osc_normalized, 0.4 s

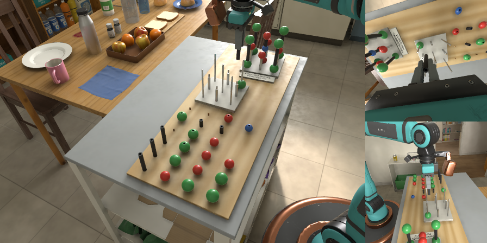R 550 -313 221, 0 1 -100, 0 100 1, 12. Camera 288 502 689, 39 -61 -69, -88 -47 -7

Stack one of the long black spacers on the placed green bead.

[-0.042, -0.085, -0.040, 0.000, 0.000, 0.000, 1.00]
